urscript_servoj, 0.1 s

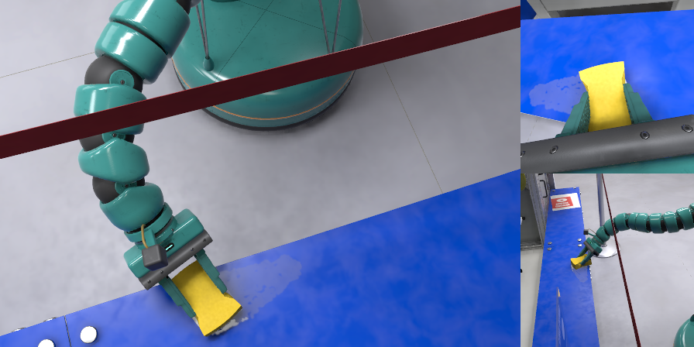R joints 86 3 -33 12 165 22 -81, 729 -346 23, 73 27 -62, 34 -94 -1, 45. Torso joints 552. Camera 841 -304 830, -31 11 -94, 31 95 1
servoj([1.5001, 0.0570, -0.5845, 0.2010, 2.8788, 0.3845, -1.4148])
rq_move(151)
set_torso([0.552])

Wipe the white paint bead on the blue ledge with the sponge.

servoj([1.5153, 0.0625, -0.5881, 0.1999, 2.8722, 0.3874, -1.4046])
rq_move(157)
